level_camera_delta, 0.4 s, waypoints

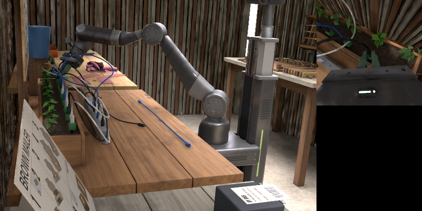R -453 330 1788, -44 70 -56, -79 0 61, 12. Base. Camera 1275, 1 25 97, 100 -5 0

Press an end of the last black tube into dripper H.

R500513499500500499488 B500500500
